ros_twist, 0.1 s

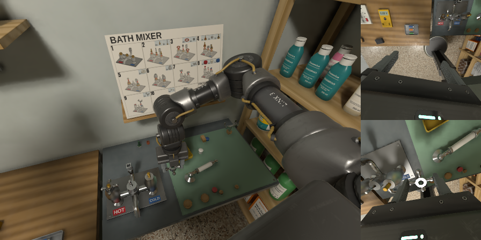R 457 -176 159, 0 0 -100, -25 -97 0, 61. L 400 271 531, 0 0 -100, -39 -92 0, 110. Base. Head -27 43. Camera 124 -38 760, 65 -33 -69, -46 -89 0

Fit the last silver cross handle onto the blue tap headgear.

right_twist: {linear: {x: 0.049, y: 0.211, z: 0.063}, angular: {x: -0.02, y: 0.02, z: 0.27}}
right_gripper: {position: 0.051}
left_twist: {linear: {x: 0.000, y: 0.000, z: 0.000}, angular: {x: 0.00, y: 0.00, z: 0.00}}
left_gripper: {position: 0.110}
cmd_vel: {linear: {x: 0.000, y: 0.000}, angular: {z: 0.00}}
head: {pan: 0.00, tilt: 0.00}
